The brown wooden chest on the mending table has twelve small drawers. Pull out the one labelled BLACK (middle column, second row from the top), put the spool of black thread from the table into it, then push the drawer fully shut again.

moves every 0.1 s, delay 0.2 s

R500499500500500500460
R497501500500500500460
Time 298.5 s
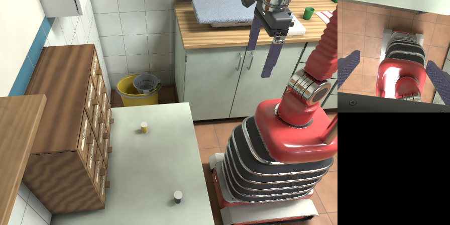C548 R570625413499600500491500600128

R492503500500500501460
R482509499500500503500
R471514498499500506460
R460521497499500507460
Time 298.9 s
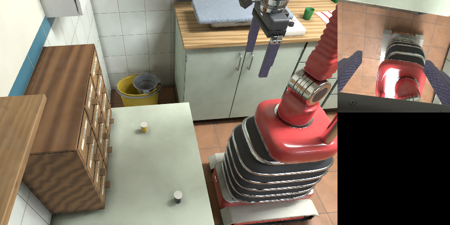C548 R568626413498600500491500600115

R452524497499500509460
R446527497499500510460
R446527497499500510464
R445527497499500510500
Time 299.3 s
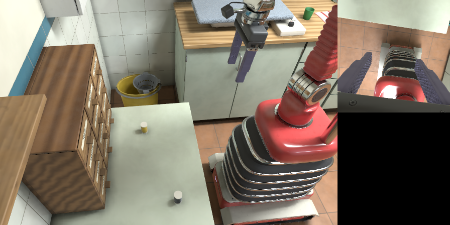C548 R551635412489599499491500600079

R445527496499500510500
R445527496499501511500
R445527497499501511500
R446526497499500511500
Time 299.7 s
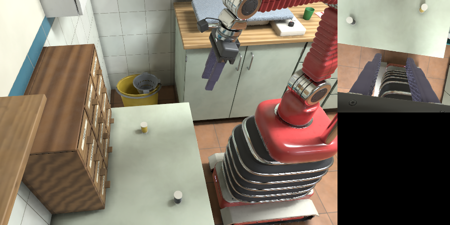C548 R529646411477597498491500600047

R446526497499500510500
R446526496498500510500
R445527496498500510500
R445526496499500511500
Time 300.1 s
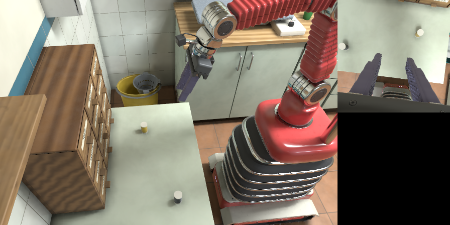C548 R507658410464593497491500600047

R445526497499500511500
R445525497499500511500
R445526497499500511500
R447525496499500510500
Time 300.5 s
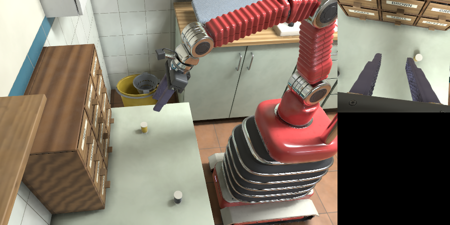C548 R485669409452588496491500600047

R450524496499500510500
R456520497499500509500
R464516498499500508500
R474510498499500506500
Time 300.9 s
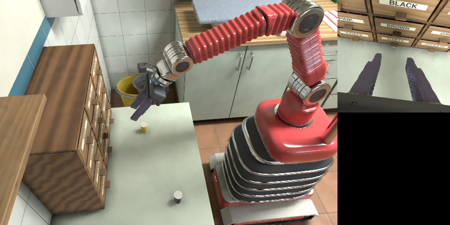C548 R464679408442581495491499600047

R483507498
R491502499499500502500
hold
R500499500
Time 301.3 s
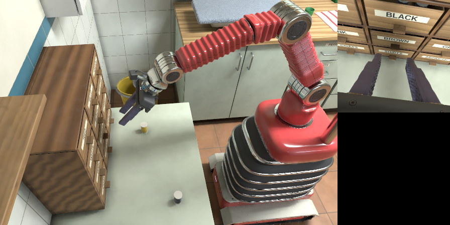C548 R455684407437577495491500600047

hold
hold
hold
hold
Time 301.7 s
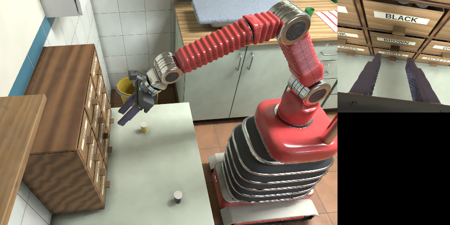C548 R454684407436577494491500600047

R501498500
R501497500
hold
hold
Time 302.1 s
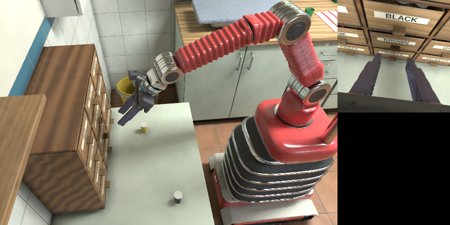C548 R454684407436577494491500600047

hold
R495500500
R488502500
R476506499
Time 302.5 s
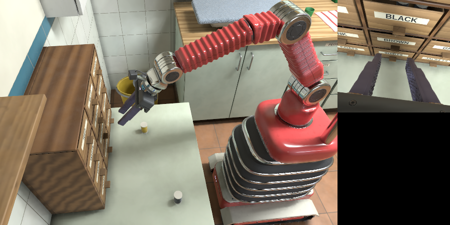C548 R454684407436577494491500600047

R468506499
R467507499
R471504499
R478502499
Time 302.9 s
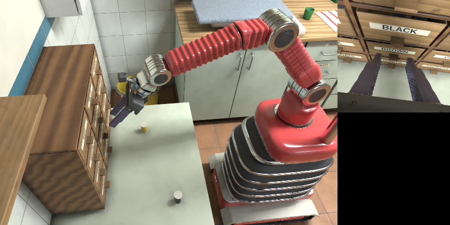C548 R444686407437577494491500600047

R485500499
hold
R498499499
hold
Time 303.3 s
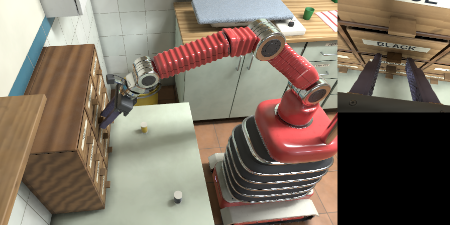C548 R436688407436577494491500600047

R500499499500500501460
R501498500500500500460
R501498500500500500460
hold
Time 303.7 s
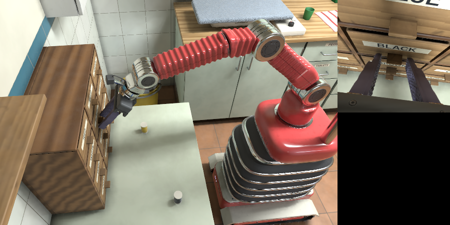C548 R436688407436576494491500600047

hold
R501498500500500500460
hold
hold
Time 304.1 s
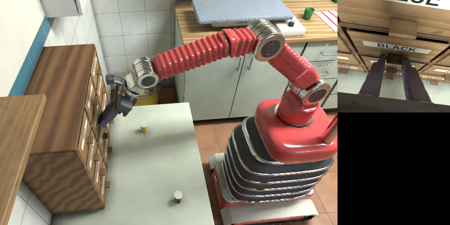C548 R436688407436577494491500600028

hold
hold
hold
hold
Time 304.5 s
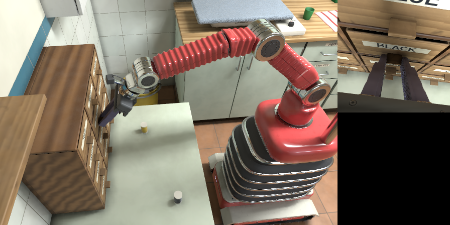C548 R436688407436577494491500600027

R505498500
R510498500
R520498501
R529498502
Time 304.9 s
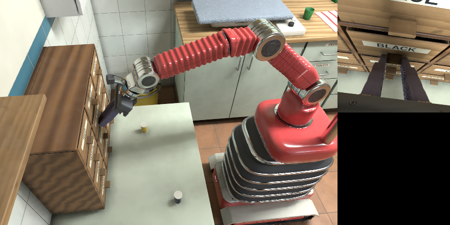C548 R437688407436577494491500600027

R539498504
R545498504
R547498504
R544498504
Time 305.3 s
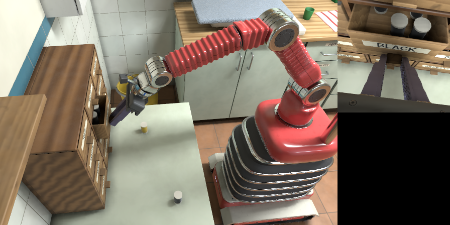C548 R448688408435576494491500600027

R538498503
R531498503
R522498502
R514498501500500499518
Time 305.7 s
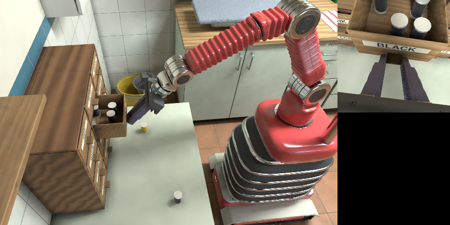C548 R464688409435576494491500600027

R507498500
hold
hold
hold
